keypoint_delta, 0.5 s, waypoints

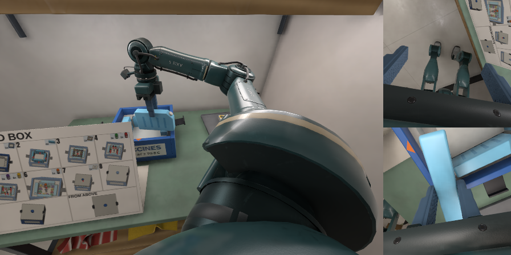R -147 285 471, 1 100 0, 11 0 99, 30. L -431 119 51, 0 100 0, 51 0 86, 110. Base. Head -59 38. Camera 1309, 0 61 79, 100 0 0

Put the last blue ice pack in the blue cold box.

R429518491509500508487501492 L500500500501499500501500500 B500500500
